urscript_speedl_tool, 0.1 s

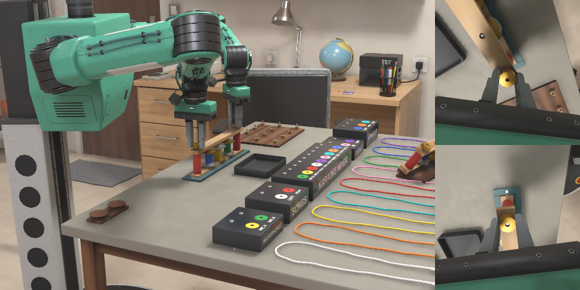R -69 466 1663, 0 100 0, -92 0 40, 24. L 50 465 1894, 0 100 0, -39 0 92, 24. Base. Camera 569, -1 27 96, 100 2 0

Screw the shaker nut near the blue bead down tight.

speedl(in_tool([0.000, 0.000, 0.000, 0.00, -0.01, 1.84]), a=5) # right
rq_move(227) # right
speedl(in_tool([0.000, 0.000, 0.000, 0.00, 0.00, 1.57]), a=5) # left
rq_move(227) # left
set_base([0.000, 0.000, 0.00])
